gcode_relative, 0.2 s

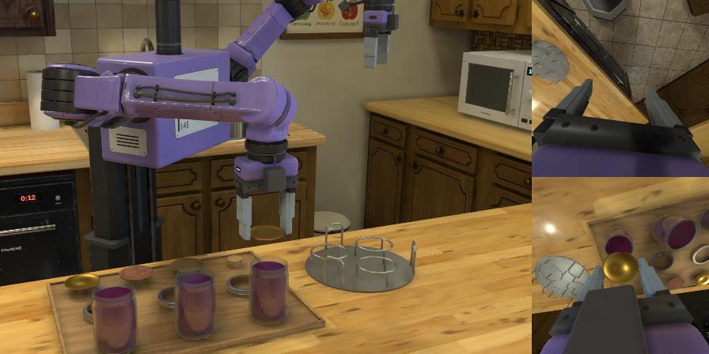R 522 -410 1085, 0 1 -100, -66 -75 -1, 64. L 498 248 1301, 0 0 -100, 0 100 0, 94. Camera 969 -1311 1471, -43 86 -28, 89 45 1

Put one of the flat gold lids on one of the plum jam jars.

T1 G91 G1 X5.3 Y-6.0 Z-1.8 A0.0 B0.0 C-2.8 S59.8
